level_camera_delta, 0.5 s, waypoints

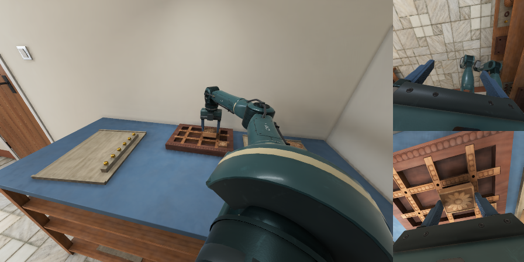R 79 384 683, 0 100 -1, 98 0 -21, 74. L -379 319 -179, -1 100 0, 54 1 84, 110. Base. Head -57 30. Camera 468, 0 50 87, 100 0 0

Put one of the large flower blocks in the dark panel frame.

R500509500500500500491 L500500500 B500500500 E501500
